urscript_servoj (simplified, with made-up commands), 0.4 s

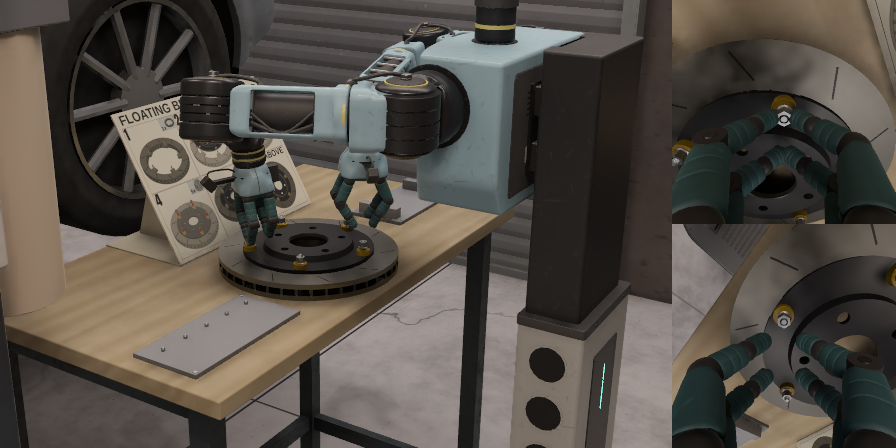R joints 87 23 -98 126 -101 89 -120, 309 -33 951, 8 -7 -99, 72 69 1, 20, tips 19 -18 131, 19 18 131, -19 18 131, -19 -18 131. L joints 91 27 -106 92 95 -72 -151, 466 63 917, -6 -8 -100, 82 -57 0, 6, tips 19 11 131, 19 -12 130, -19 -4 128, -19 6 128. Torso joints 732. Base. Camera -565 1375 1546, 52 -78 -35, -84 -55 0
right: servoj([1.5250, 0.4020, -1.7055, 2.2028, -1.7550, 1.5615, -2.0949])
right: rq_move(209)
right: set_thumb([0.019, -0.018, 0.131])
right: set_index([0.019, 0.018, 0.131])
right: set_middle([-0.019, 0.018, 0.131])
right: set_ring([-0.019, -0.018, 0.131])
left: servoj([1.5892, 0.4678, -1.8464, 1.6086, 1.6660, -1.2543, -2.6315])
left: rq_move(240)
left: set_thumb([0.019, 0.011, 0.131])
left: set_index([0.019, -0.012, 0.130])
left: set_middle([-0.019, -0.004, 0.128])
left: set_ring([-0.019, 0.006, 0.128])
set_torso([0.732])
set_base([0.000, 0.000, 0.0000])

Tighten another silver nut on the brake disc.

right: servoj([1.4951, 0.3809, -1.7676, 2.1852, -1.8332, 1.5055, -2.2764])
left: servoj([1.5886, 0.4701, -1.8473, 1.6099, 1.6657, -1.2537, -2.6254])
left: rq_move(255)
left: set_thumb([0.019, -0.007, 0.121])
left: set_index([0.018, 0.017, 0.113])
left: set_middle([-0.019, 0.018, 0.114])
left: set_ring([-0.019, -0.016, 0.114])
set_base([0.000, 0.000, 0.0001])
